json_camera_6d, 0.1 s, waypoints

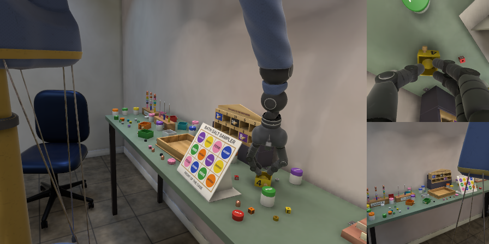R 289 166 892, 4 89 46, -92 -14 36, 17, tips 0 -19 176, 15 19 177, -15 22 178. Base. Camera 442, 4 -97 -26
{"arm": {"position": [0.289, 0.166, 0.892], "rotation": [-0.388, 0.437, -0.811, -0.921, -0.142, 0.364], "gripper": 0.017, "thumb": [0.000, -0.019, 0.176], "index": [0.015, 0.019, 0.177], "middle": [-0.015, 0.022, 0.178]}, "base": [0.000, 0.000, 0.000]}

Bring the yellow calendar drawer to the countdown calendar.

{"arm": {"position": [0.288, 0.165, 0.893], "rotation": [-0.382, 0.441, -0.812, -0.923, -0.141, 0.358], "gripper": 0.018, "thumb": [0.000, -0.021, 0.176], "index": [0.015, 0.019, 0.178], "middle": [-0.015, 0.020, 0.178]}, "base": [0.000, 0.000, 0.000]}
